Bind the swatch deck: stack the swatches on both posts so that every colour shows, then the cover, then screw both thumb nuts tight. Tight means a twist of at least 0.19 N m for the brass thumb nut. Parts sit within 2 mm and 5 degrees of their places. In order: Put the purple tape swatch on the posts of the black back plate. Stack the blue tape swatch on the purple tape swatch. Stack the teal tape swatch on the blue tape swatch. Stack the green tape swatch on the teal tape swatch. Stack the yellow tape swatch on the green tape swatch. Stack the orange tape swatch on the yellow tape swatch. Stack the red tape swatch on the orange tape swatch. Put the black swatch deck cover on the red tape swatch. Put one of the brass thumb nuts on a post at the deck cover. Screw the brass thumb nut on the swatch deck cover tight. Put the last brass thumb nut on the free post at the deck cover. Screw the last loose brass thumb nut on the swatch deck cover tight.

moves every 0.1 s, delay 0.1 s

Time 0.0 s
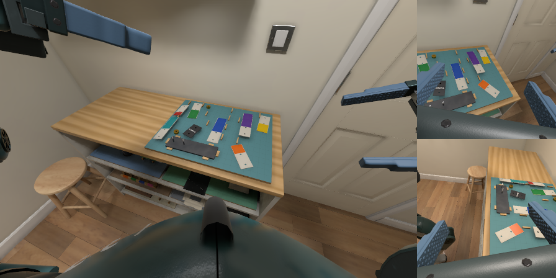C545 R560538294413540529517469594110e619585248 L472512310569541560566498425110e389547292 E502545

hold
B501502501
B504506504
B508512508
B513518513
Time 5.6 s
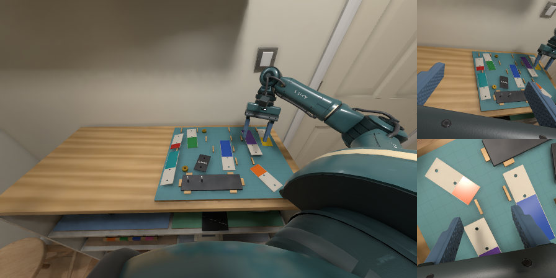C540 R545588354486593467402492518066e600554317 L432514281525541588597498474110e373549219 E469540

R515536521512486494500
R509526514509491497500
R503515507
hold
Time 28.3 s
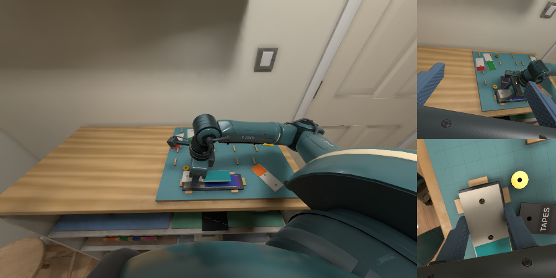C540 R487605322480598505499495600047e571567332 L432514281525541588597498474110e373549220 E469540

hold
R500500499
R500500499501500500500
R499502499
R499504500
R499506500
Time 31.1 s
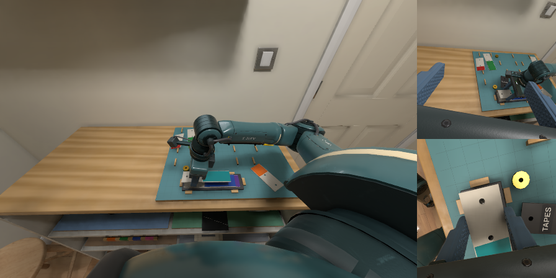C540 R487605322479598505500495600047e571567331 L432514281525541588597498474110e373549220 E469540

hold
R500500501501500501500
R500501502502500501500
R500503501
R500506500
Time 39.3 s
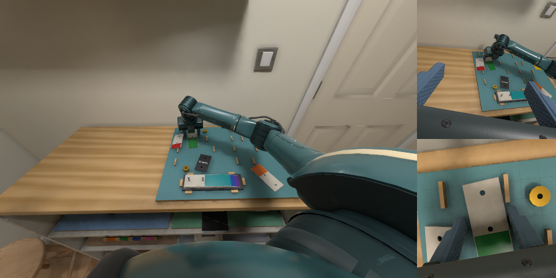C540 R478612394495593537599500513057e545569335 L432514281525541588597498474110e373549220 E469540

R501502500
hold
hold
hold
R502492500
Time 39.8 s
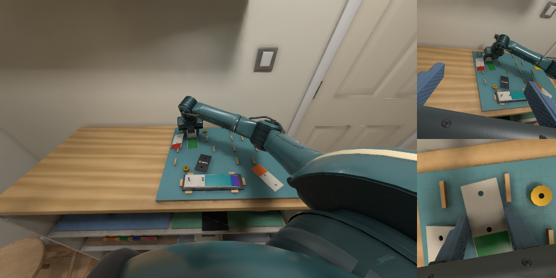C540 R478612394494593537599501513048e545569335 L432514281525541588597498474110e373549220 E469540

R502481499499499499500
R501469494500496500500
R502467485500491500500
R505474471500483500500
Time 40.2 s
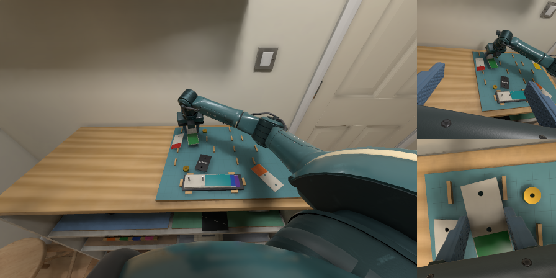C540 R478604392493593537599500517048e546566336 L432514281525541588597498474110e373549220 E469540

R508485458499476499500
R509495450499471499500
R509499447499469500500
R509501446499469500500
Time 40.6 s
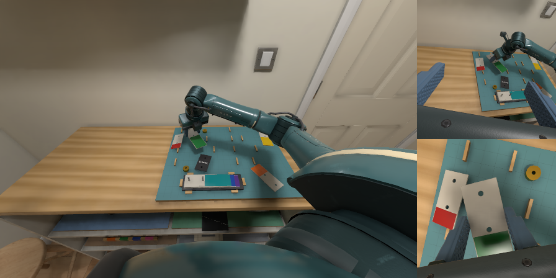C540 R481598374482593533587499550048e559565335 L432514281525541588596498474110e373549220 E469540

R509500446499469500500
R509501447499469500500
R509501447498468500500
R510501446499468499500
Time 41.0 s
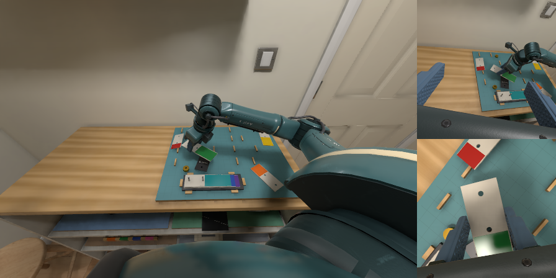C540 R486598353469593522557499582048e573565331 L432514281525541588596498474110e373549220 E469540

R509500446499469500500
R508503448499470500500
R508505452499472500500
R506507463499478500500
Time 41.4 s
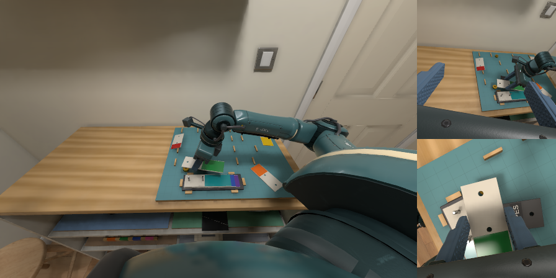C540 R489599331463593507517499599048e582564328 L432514281525541588596498474110e373549220 E469540

R504506476499485500500
R502504489
R501502497500498500500
hold
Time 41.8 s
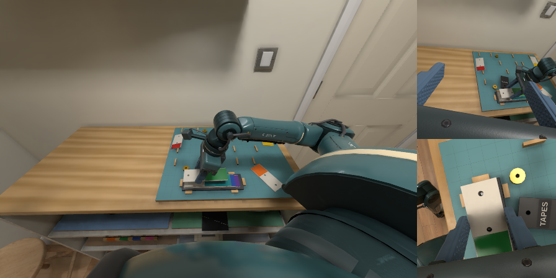C540 R491601322463593499499500600048e585564326 L432514281525541588597498474110e373549220 E469540

R500500500
hold
R499502500500501500500
R499504500500502501500
R500506500
R501506500
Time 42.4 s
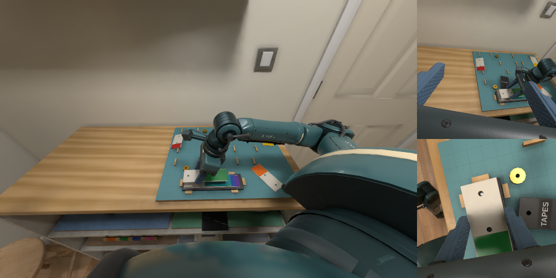C540 R491602322462593500500500600048e585564326 L432514281525541588597498474110e373549220 E469540

R500506500
R500505500
R500505500
R500506500
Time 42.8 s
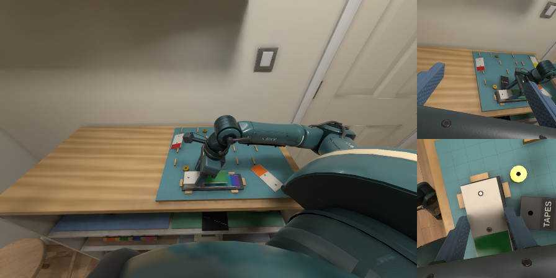C540 R491604322462593500500500600048e586565325 L432514281525541588597498474110e373549220 E469540

R500506500
R500506500
R500505500
R500505500
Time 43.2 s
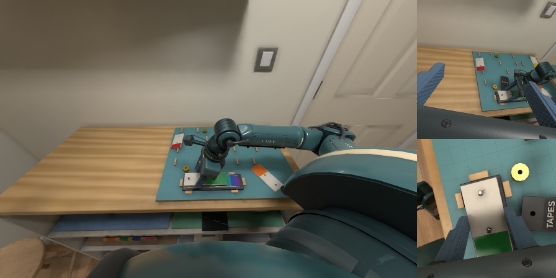C540 R491607322462593500500500600048e586566325 L432514281525541588597498474110e373549220 E469540

hold
hold
hold
R500500500500500500517
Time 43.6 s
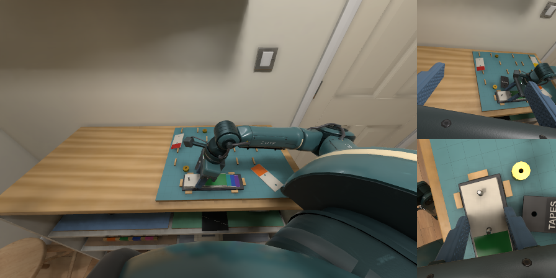C540 R491608322462593500500500600048e586566325 L432514281525541588597498474110e373549220 E469540

hold
hold
hold
R500495500
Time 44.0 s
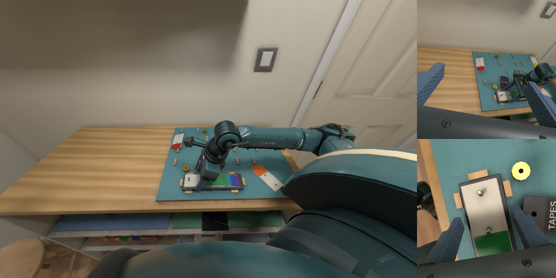C540 R491608322462593500500500600065e586566325 L432514281525541588597498474110e373549220 E469540

R500485500
R503478503500502500500
R508478508500505500500
R518484516500510499500e517482495
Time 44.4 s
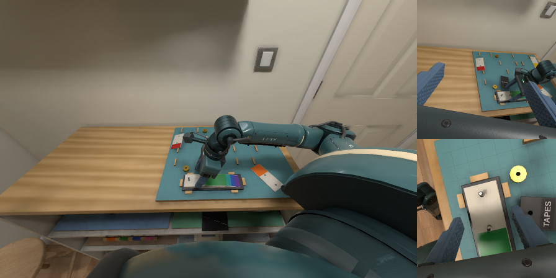C540 R491603323462593501501500600065e586564325 L432514281525541588597498474110e373549220 E469540

R529492525500516499500
R537499532500520500500
R540501536500522500500
R541501537500524499500
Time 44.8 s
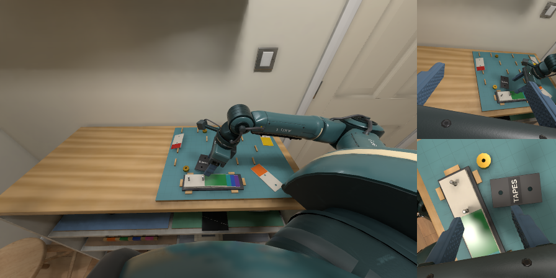C540 R502599332463593508522500598065e596556320 L432514281525541588596498474110e373549220 E469540

R542501537500524499500
R542500537500524500500
R542500537500524500500
R542501537500523499500
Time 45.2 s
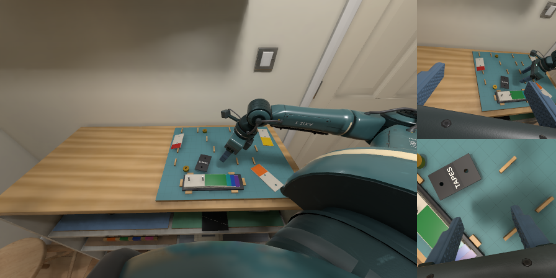C540 R519599348468593520554500584065e607547311 L432514281525541588596498474110e373549220 E469540

R541501537500523499500
R542500537500524499500
R542500537500524499500
R542500536500523499500
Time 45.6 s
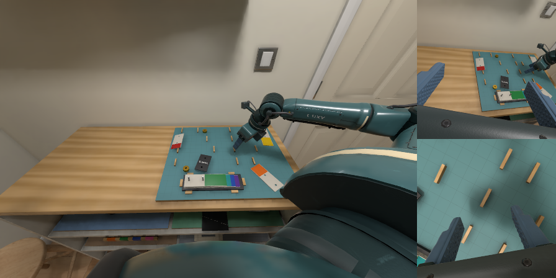C540 R536599363477593529579500561065e611541306 L432514281525541588597498474110e373549220 E469540

R542500537500524499500
R542500537500524500500
R541501537500524500500
R541504536500523499500
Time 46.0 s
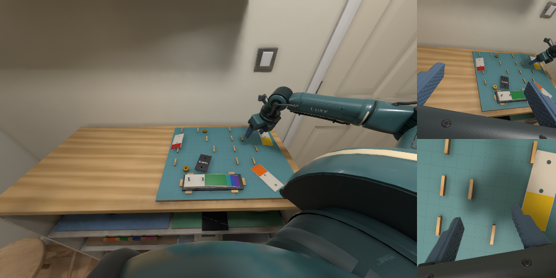C540 R554599378488593534595501531065e611540306 L432514281525541588597498474110e373549220 E469540

R539509535501522499500
R533514529501519499500
R523516521500514499500
R513512512500508499500
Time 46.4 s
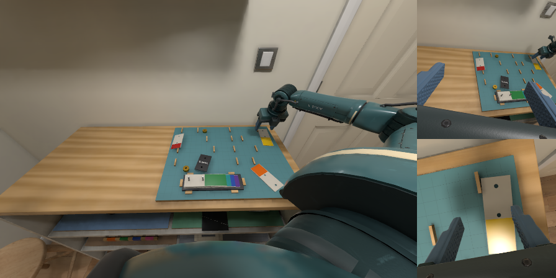C540 R569602392499593536600500501065e608545309 L432514281525541588597498474110e373549220 E469540

R505506504
hold
hold
hold
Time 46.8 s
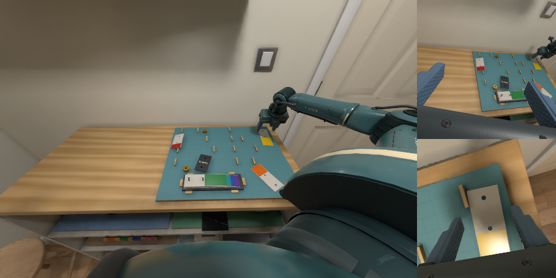C540 R573605395502594535600500494065e607547311 L432514281525541588597498474110e373549220 E469540

R499510501500501500500
R499518501
R499520500
R500514500
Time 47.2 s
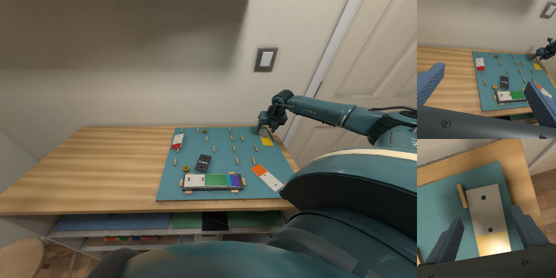C540 R573609396503594535600500493065e607548311 L432514281525541588597498474110e373549220 E469540

R499508500
hold
hold
hold
R500502500500500500471
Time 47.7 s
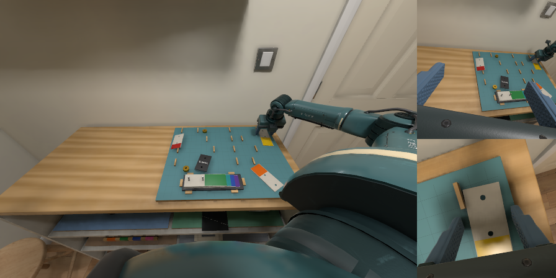C540 R572612396503593536600500493065e606549312 L432514281525541588597498474110e373549220 E469540

hold
hold
hold
R500502500
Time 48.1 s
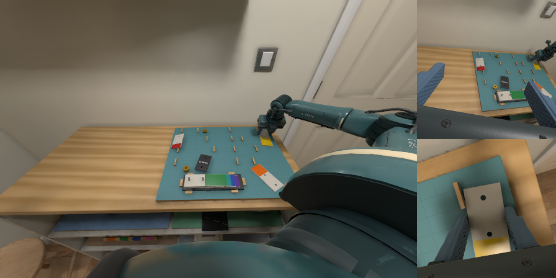C540 R572612396502593536600500492049e607549311 L432514281525541588597498474110e373549220 E469540

hold
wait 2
R500492500
R499481499
R494469496500497500500
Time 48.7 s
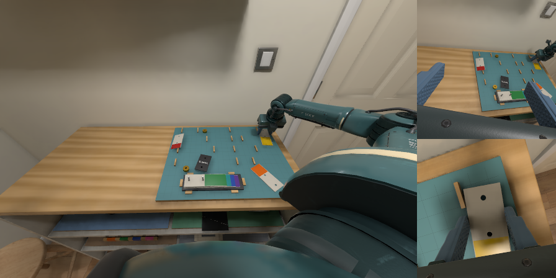C540 R572610396503593536600500493048e607548311 L432514281525541588597498474110e373549219 E469540

R487467490500493500500
R476475480499486500500
R467486471499481500500
R460495465499478500500
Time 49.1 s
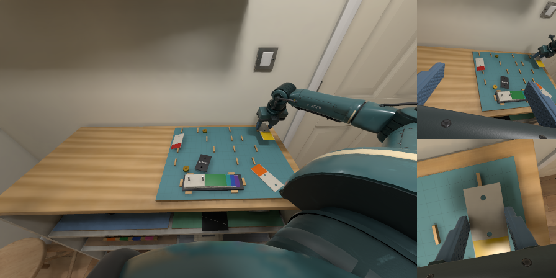C540 R565599390498593535600500507048e609544309 L432514281525541588597498474110e373549220 E469540

R458499463500476501500
R458500463500476501500
R458500463499475501500
R457500463499475501500
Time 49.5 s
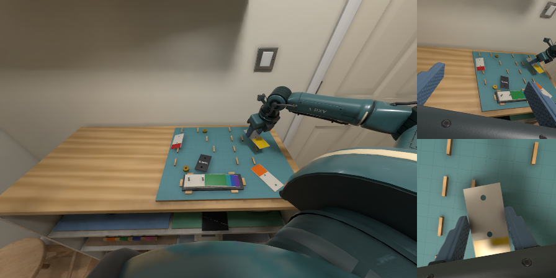C540 R548598374487593533592499539048e611541306 L432514281525541588597498474110e373549220 E469540

R457500463499476501500
R457500463500476500500
R457500463500476500500
R457500463500476500500
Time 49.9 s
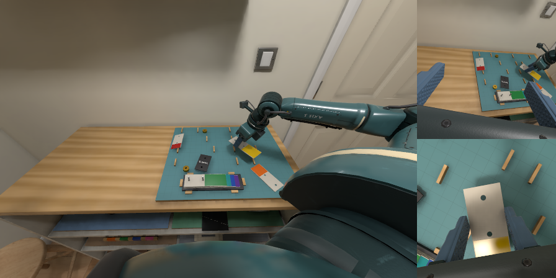C540 R531598359476593526573499569048e610543308 L432514281525541588597498474110e373549220 E469540

R458499463499476500500e486515517
R458499463499476501500
R457499464500476501500
R458501463500476500500
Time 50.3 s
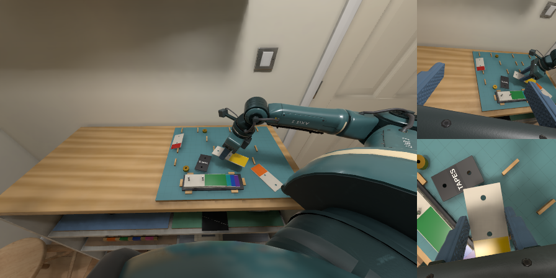C540 R513598343468593516545500589048e604549314 L432514281525541588597498474110e373549220 E469540

R458500463500476500500
R459502464499477500500
R462505467499478500500
R471506475500483501500
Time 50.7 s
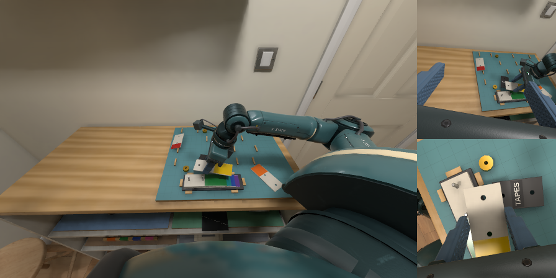C540 R496599328465594504512500599048e591559323 L432514281525541588597498474110e373549220 E469540

R481506484500489501500
R491504492
hold
R500501499500500500500
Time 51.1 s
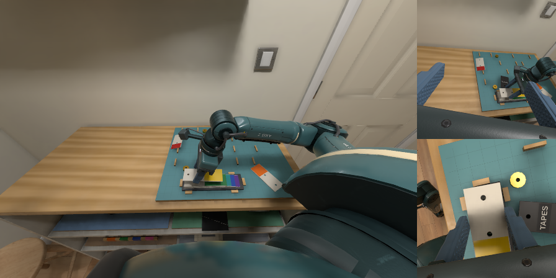C540 R489601322464593500499500600048e582565327 L432514281525541588597498474110e373549220 E469540

hold
hold
R501502500500498500500
R501504500500496500500
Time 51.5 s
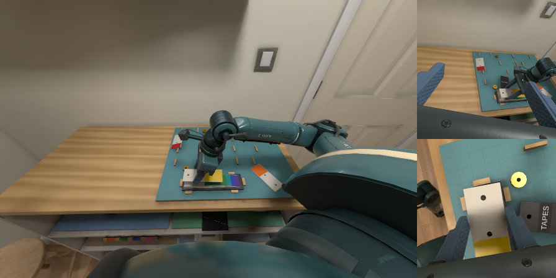C540 R489601322464593499498500600048e582565327 L432514281525541588597498474110e373549220 E469540

R501505500
R500505500500498500500
R500505500
R499505500500500500500
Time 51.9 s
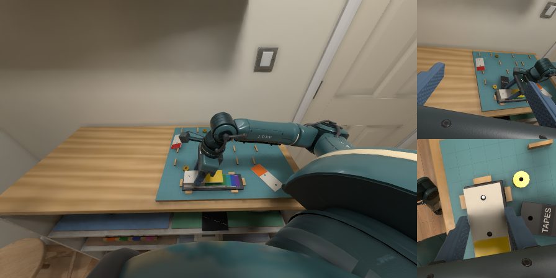C540 R489603322464593498494500600048e583565327 L432514281525541588597498474110e373549220 E469540

R500505500
R500505500
R500505500
R500505500
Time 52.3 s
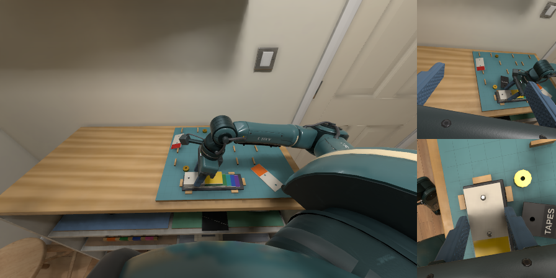C540 R489605322464593498494500600048e583566326 L432514281525541588597498474110e373549220 E469540

R500505500
R500505500
hold
hold
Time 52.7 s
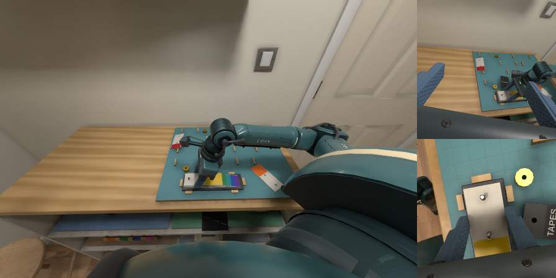C540 R489607322464593498494500600048e583567326 L432514281525541588597498474110e373549220 E469540

hold
R500500500500500500517
hold
hold
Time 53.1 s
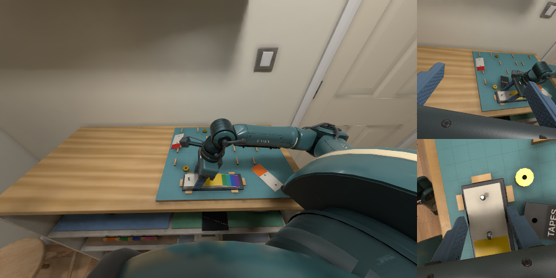C540 R489607322464593498494500600059e583567326 L432514281525541588597498474110e373549220 E469540

hold
R500494500
R500485500
R504479500500496500500
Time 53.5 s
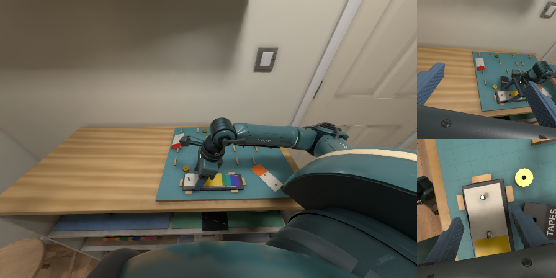C540 R489606322464593498494500600065e583567326 L432514281525541588597498474110e373549220 E469540

R512480501500490499500
R525487502500478497500
R541495502501464496500
R553500502502454495500
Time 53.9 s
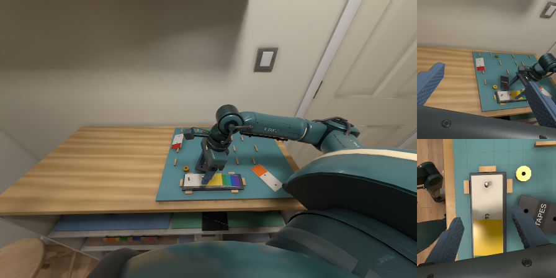C540 R496599323468594491473500596065e586562326 L432514281525541588597498474110e373549220 E469540

R558501503503450495500
R559500503504448495500
R560501503504447496500
R560501503504447496500
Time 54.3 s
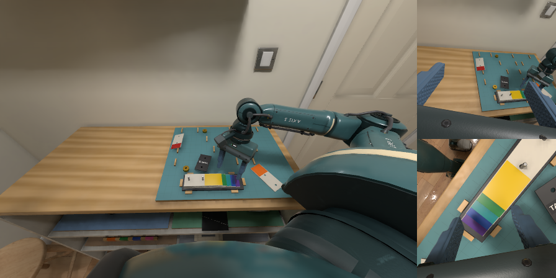C540 R520599324485596478416499555065e599553318 L432514281525541588596498474110e373549220 E469540

R560501503505447497500
R559503502505447499500
R558509502505449500500
R548514502504457500500
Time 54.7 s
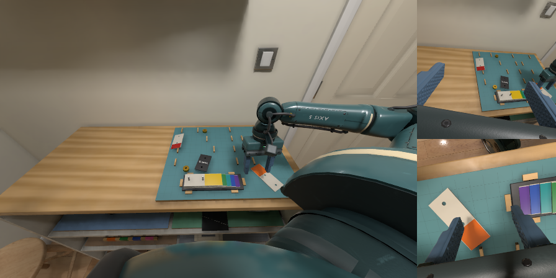C540 R545600325503598481401499483065e610542307 L432514281525541588596498474110e373549220 E469540

R534515501503469500500
R519512500502482500500
R508506500501492500500
R502501501500498500500
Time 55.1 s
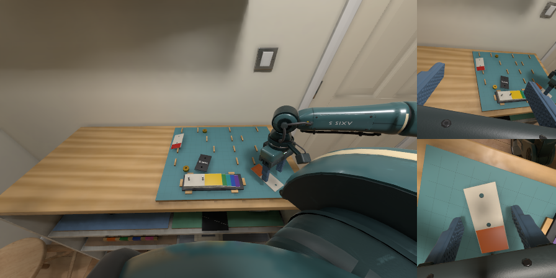C540 R557605325508599488415500447065e615531297 L432514281525541588597498474110e373549220 E469540

R500500501
hold
R500506500500501500500
R500515501500502500500
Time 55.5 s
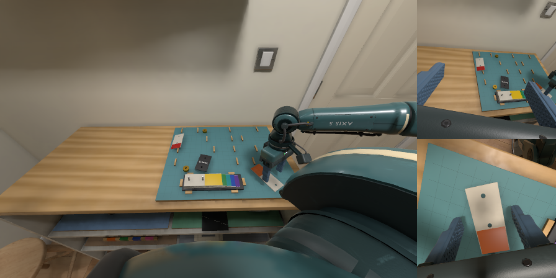C540 R557606325508599488415500447065e616531297 L432514281525541588597498474110e373549220 E469540

R500521501
R500519500
R500511500
R501505500
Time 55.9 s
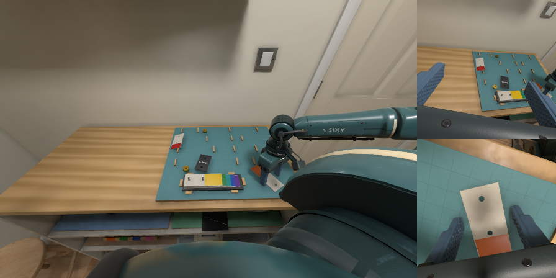C540 R557613326508599487414500448065e615533299 L432514281525541588597498474110e373549220 E469540

hold
hold
R500502500500500500470
hold
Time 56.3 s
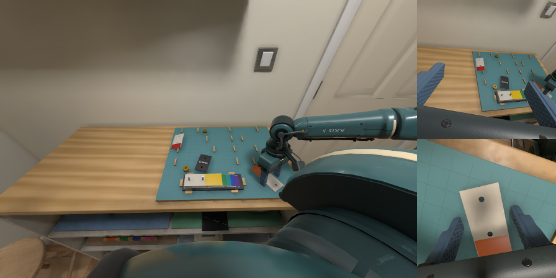C540 R557613326507599487414500448065e615533299 L432514281525541588597498474110e373549220 E469540

hold
R501502500
hold
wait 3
R501492500
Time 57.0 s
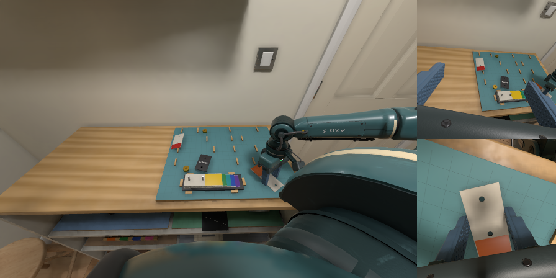C540 R557613326507599488414500448048e615533299 L432514281525541588597498474110e373549220 E469540

R500481500500502499500e502500495
R492470500500507499500
R482467499500516500500
R466475499500529500500
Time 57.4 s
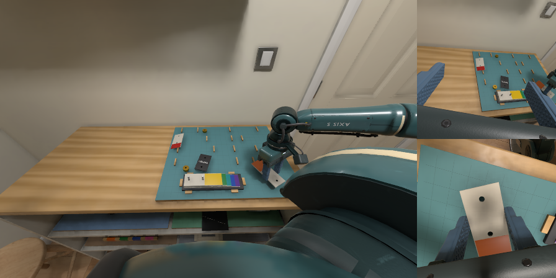C540 R555604326507599487411500454048e615533297 L432513281525541588597498474110e373549220 E469540

R452485499500542500500
R443494498500550501500
R440498498500553501500
R439500497500553501500e467533536
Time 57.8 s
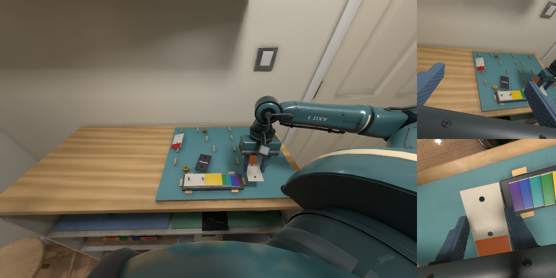C540 R536598325498599485401500513048e609543308 L432513281525541588597498474110e373549220 E469540

R439500497501554501500e460529535
R439500497501554501500
R440500497500554501500
R442502498500552501500
